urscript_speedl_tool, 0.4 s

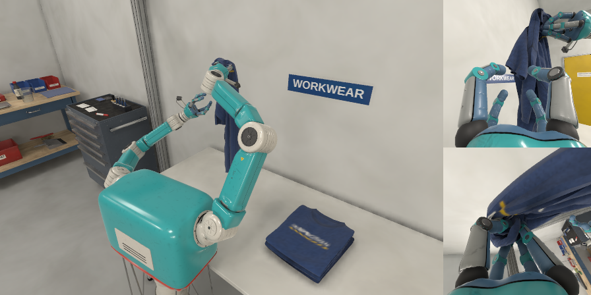R -11 263 1177, 15 1 99, -93 33 14, 7, tips 0 -19 120, 10 0 129, 0 2 126, -6 0 122. L -94 435 1286, 81 -57 -13, -51 -58 -63, 52, tips 0 32 123, 33 0 123, 0 -33 123, -33 0 123. Base. Camera 1014, -2 48 88, 100 4 0

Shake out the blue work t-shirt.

speedl(in_tool([0.000, 0.000, 0.000, 0.00, 0.00, 0.00]), a=5) # right
rq_move(255) # right
set_thumb([0.000, 0.000, 0.000]) # right
set_index([0.000, 0.000, 0.000]) # right
set_middle([0.000, 0.000, 0.000]) # right
set_ring([0.000, 0.000, 0.000]) # right
speedl(in_tool([-0.005, 0.004, 0.059, 0.01, 0.00, 0.03]), a=5) # left
rq_move(151) # left
set_thumb([0.000, 0.008, 0.004]) # left
set_index([0.009, 0.000, 0.003]) # left
set_middle([0.000, -0.009, 0.003]) # left
set_ring([-0.011, 0.000, 0.003]) # left
set_base([0.000, 0.000, 0.000])
